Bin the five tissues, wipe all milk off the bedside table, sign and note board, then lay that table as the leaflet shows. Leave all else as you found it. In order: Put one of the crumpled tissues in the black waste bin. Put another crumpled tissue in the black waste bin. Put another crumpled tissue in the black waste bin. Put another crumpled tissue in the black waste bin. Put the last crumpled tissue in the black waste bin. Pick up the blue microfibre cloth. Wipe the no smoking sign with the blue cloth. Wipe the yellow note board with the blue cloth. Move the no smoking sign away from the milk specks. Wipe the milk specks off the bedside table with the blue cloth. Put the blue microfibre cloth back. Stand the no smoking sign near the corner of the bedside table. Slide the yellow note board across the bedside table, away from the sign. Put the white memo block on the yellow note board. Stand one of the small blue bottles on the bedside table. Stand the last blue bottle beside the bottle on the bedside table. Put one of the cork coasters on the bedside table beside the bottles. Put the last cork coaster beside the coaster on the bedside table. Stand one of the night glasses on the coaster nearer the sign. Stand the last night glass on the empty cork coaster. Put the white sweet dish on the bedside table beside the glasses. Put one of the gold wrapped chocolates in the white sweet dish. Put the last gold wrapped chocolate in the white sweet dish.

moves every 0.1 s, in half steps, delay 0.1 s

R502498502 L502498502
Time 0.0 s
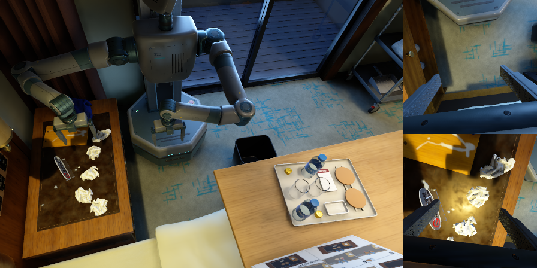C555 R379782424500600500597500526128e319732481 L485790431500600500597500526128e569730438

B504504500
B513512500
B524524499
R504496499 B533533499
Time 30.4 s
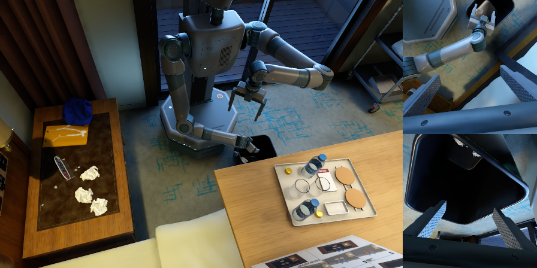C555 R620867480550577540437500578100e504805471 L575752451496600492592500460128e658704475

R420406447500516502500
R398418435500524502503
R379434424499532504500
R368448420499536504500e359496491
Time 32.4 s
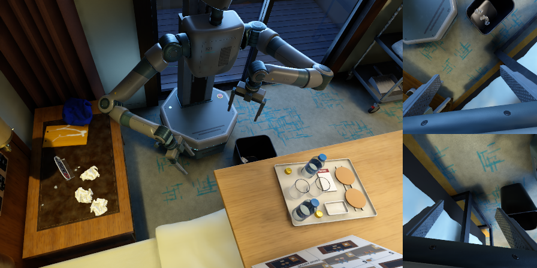C555 R511825416552584483533499594111e407773474 L575752451496600492592500460128e658704475

R360456418501538504500
R360458418501538504500e442410518
R360456418501538504500
R360456418501538504500
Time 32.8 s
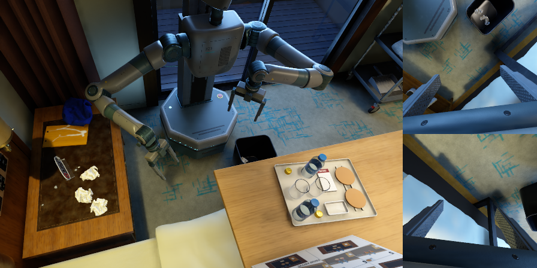C555 R483817401543585472556499583111e393752478 L575752451497600492592500460128e658704475

R360456420501538504500
R360456420501538504500
R360456420503538505500
R358456420503538505500
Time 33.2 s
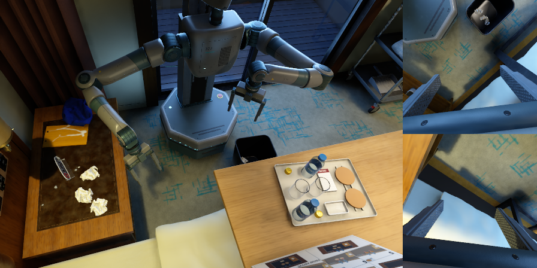C555 R461811389536587465571499570111e387739480 L575752451497600492592500460128e658704475

R357456422503538505500e491446496
R357456422503538505500
R357454422503538505500
R359454424503538505500
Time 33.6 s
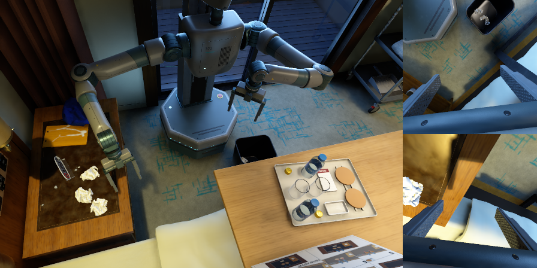C555 R433803374524588460587499550111e385728478 L575752451497600492592500460128e658704475

R366458430503538505500
R377462436503534505500
R401470450502528502500
R429478463502520502500
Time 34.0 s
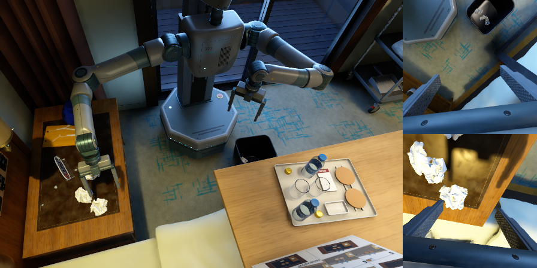C555 R411796363515590458595499532111e388731475 L575752451497600492592500460128e658704475

R459486481
hold
hold
hold
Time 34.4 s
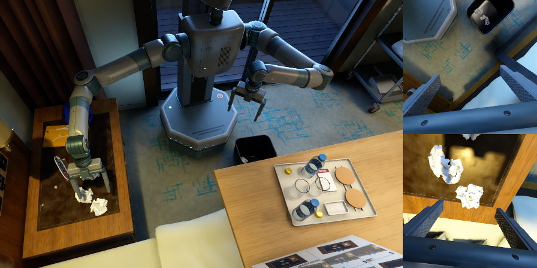C555 R406795360512590458596499527111e389733473 L575752451497600492592500460128e658704475

hold
hold
R503514492498502500497
R505534483498502502491
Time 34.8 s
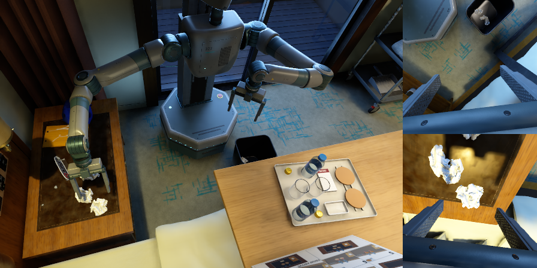C555 R406795360512590458596500527111e389733473 L575752451497600492592500460128e658704475

R509560471
R512572468
R513570470
R510562477
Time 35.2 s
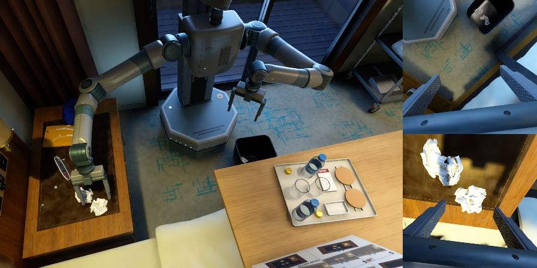C555 R407807354512590458596500526102e395744468 L575752451497600492592500460128e658704475

R507550485
R504542489
R501526494
R502512498
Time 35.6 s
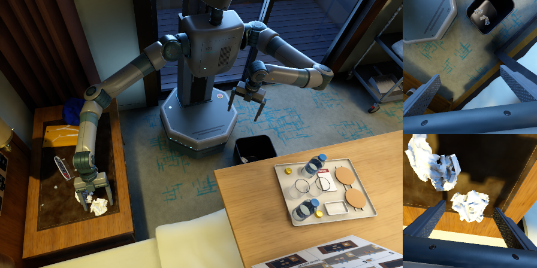C555 R408815352512590457596500526102e399750466 L575752451497600492592500460128e658704475

hold
R500496502500500500460
R500496502500500500460
R500496502500500500460
